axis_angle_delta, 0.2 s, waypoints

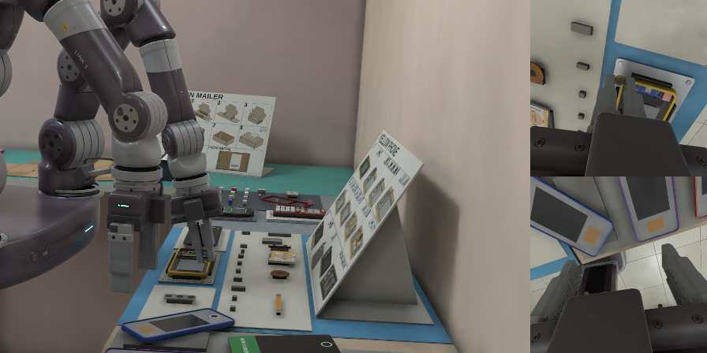R 354 -225 122, 0 0 -100, 0 -100 0, 94. L 371 104 53, 22 3 -97, -96 -16 -22, 10. Base. Camera 694 -1142 455, -17 97 -19, 98 18 5

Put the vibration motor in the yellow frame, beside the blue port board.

right position: 0.0 0.0 0.0; rotation: -0.79 -0.61 0.00 0.1
left position: -1.3 1.7 -1.1; rotation: 0.41 -0.90 -0.11 1.4; gripper: 0.9
base: 0.0 0.0 0.0
